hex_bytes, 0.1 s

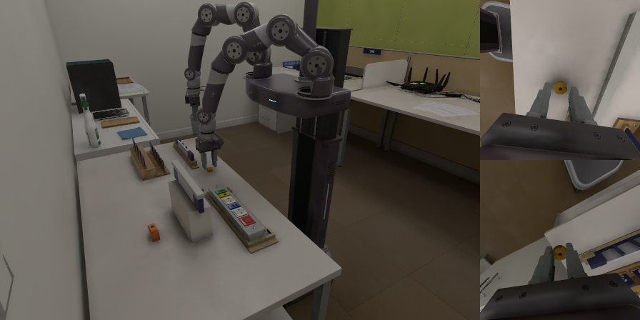R -237 475 1453, -1 100 0, 20 1 -98, 24. L -139 573 1107, -1 100 0, -89 0 -46, 35. Base. Camera 606, -1 45 89, 100 2 0

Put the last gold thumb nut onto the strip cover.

800800800800800800D9B8027F981780280580C775800800800
